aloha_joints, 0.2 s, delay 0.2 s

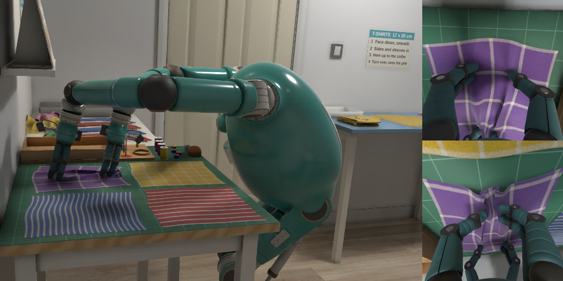R joints 130 -4 -86 45 91 -73 -31, 504 272 17, 23 13 -96, -33 94 5, 16, tips 0 -17 144, 12 16 144, -12 18 146. L joints 108 71 -79 86 -99 77 -30, 640 310 19, 24 12 -96, 32 -95 -4, 56, tips 0 36 146, 12 -32 147, -12 -42 147. Torso joints 353. Base. Camera 205 1540 412, 0 -98 -22, -100 -1 6
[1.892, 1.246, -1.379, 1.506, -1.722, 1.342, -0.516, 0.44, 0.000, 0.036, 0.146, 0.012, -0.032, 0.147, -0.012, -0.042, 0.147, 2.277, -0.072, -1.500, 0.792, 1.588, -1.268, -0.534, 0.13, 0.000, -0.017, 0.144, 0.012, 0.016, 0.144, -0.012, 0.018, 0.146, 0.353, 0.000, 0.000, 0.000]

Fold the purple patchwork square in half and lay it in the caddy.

[1.887, 1.242, -1.381, 1.501, -1.722, 1.337, -0.517, 0.17, 0.000, 0.018, 0.142, 0.012, -0.017, 0.144, -0.012, -0.026, 0.145, 2.275, -0.075, -1.503, 0.784, 1.586, -1.267, -0.538, 0.15, 0.000, -0.019, 0.145, 0.012, 0.018, 0.146, -0.012, 0.018, 0.146, 0.353, 0.000, 0.000, 0.000]
